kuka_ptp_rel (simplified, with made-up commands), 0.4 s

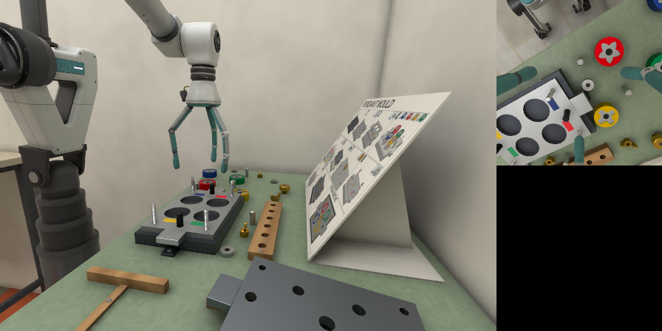R joints 121 25 -107 124 106 -74 63, 467 5 914, 0 -1 -100, 86 50 -1, 125, tips 0 -69 200, 59 34 200, -61 35 200. Torso joints 269. Base. Camera 700 -579 1066, -19 95 -24, 98 20 2

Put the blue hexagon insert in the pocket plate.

PTP_REL {A1 -1.02, A2 -13.07, A3 3.39, A4 -5.74, A5 1.03, A6 1.17, A7 5.71}
GRIP(90.8)
SET_thumb({thumb_x 0.0, thumb_y 15.3, thumb_z 0.0})
SET_index({index_x -13.2, index_y -7.7, index_z -0.1})
SET_middle({middle_x 11.7, middle_y -6.7, middle_z -0.1})
